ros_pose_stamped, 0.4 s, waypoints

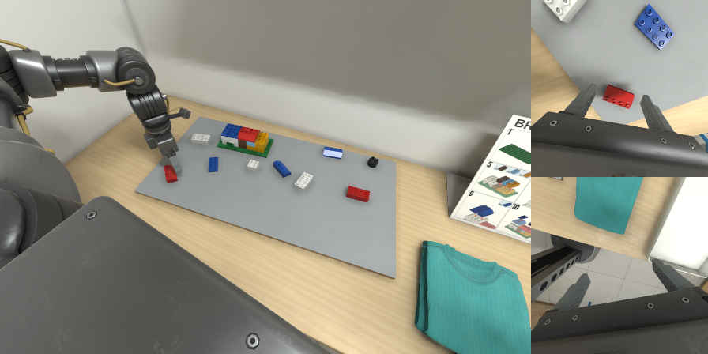R 312 -409 284, 0 0 -100, 61 -79 0, 110. L 387 556 70, 0 0 -100, -45 -89 0, 78. Base. Head 32 51. Camera 114 41 606, 53 33 -78, 53 -85 0
right_pose: {position: {x: 0.3124, y: -0.4087, z: 0.2843}, orientation: {x: 0.947, y: 0.322, z: -0.001, w: 0.000}}
right_gripper: {position: 0.1097}
left_pose: {position: {x: 0.3875, y: 0.5563, z: 0.0700}, orientation: {x: 0.973, y: -0.233, z: 0.001, w: 0.001}}
left_gripper: {position: 0.0784}
base: {forward: 0.0000, left: 0.0000, turn_left: 0.000}
head: {pan: 0.558, tilt: 0.891}

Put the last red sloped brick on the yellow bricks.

right_pose: {position: {x: 0.3127, y: -0.4092, z: 0.2840}, orientation: {x: 0.947, y: 0.322, z: -0.001, w: 0.000}}
left_pose: {position: {x: 0.3636, y: 0.5707, z: 0.0542}, orientation: {x: 0.953, y: -0.304, z: 0.001, w: 0.002}}
